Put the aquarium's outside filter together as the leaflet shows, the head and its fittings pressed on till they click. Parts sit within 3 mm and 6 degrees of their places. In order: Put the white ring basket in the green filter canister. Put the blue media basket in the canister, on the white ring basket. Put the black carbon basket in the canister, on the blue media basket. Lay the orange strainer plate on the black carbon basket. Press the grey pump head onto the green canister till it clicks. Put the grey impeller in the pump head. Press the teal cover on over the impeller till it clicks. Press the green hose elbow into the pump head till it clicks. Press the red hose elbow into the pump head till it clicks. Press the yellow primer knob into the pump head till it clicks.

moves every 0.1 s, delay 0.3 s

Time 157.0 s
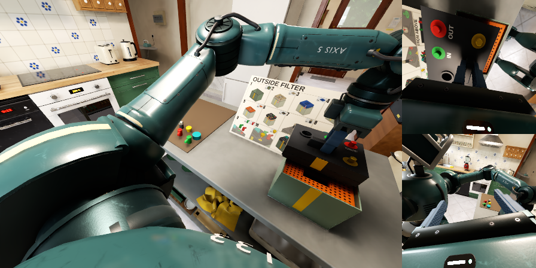C539 R574508256411508545540464585110e611572202 L581563314500600500438500422016e508509330 E548539

L498498492
L495498484
L493498478
L493498477500499500500
L494498480
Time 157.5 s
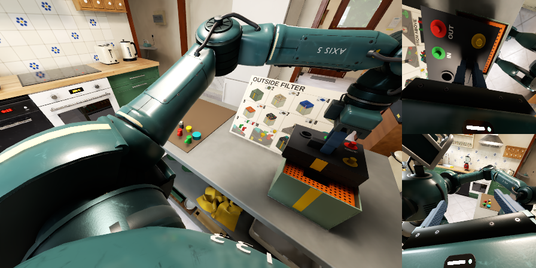C539 R574508256411508545539464585110e611572202 L580563311500600500438500422016e508509330 E548539

L496499485
L497502492
L499504497
L499506500
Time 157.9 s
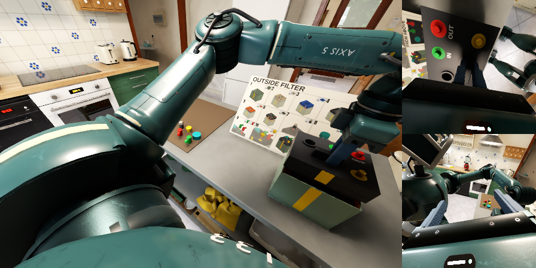C539 R574508256411507545539464585110e611572202 L578564303500600500438500421016e508507329 E548539

L500506500
L500503500
L500500500
hold
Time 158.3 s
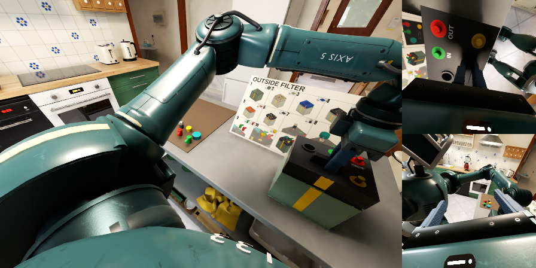C539 R574508256411508545539464585110e611572202 L578567302500600500439500421016e508508329 E548539

hold
L500501500
L500504500500500500500
L500507500499500500500
L499511500498500501500
L499514500
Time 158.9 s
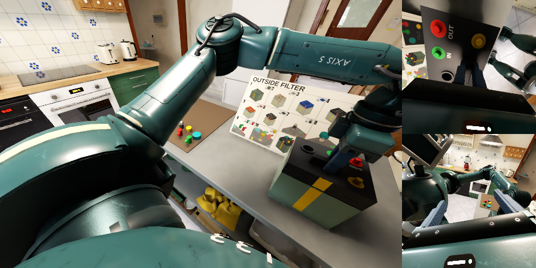C539 R574508256411508545539464585110e611572203 L578568302500600500439500421016e508509330 E548539

L499518499e502507502
L499521499497500502500e503509503
L499523500e503511504
Le503511504
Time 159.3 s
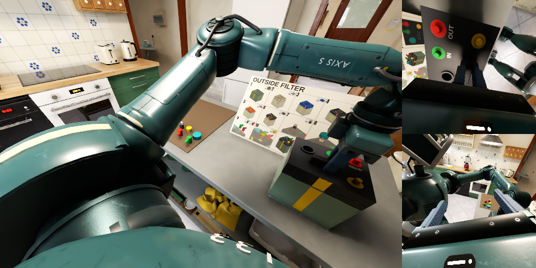C539 R574509256411508545539464585110e612572203 L578568302500600500439501421016e509509330 E548539

L499523500
hold
hold
L499516500
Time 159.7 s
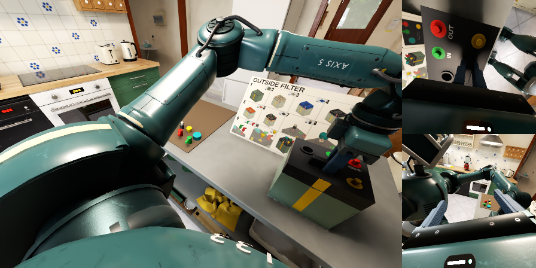C539 R574509256411508545539464584110e612573203 L578569303500600500439500421016e509509330 E548539

L500509500499501501500
L500502500500501500500
L500496500
L500495500
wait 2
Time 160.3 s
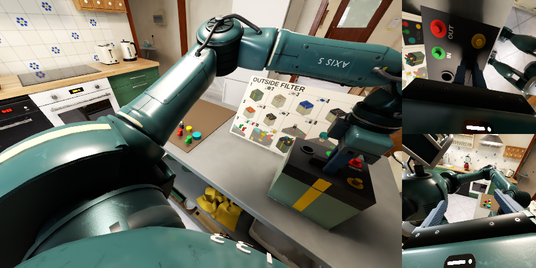C539 R574509256411508545540464585110e611572202 L578568302500600500439500421016e508509330 E548539

hold
L500496500
L500499500500500500518
hold
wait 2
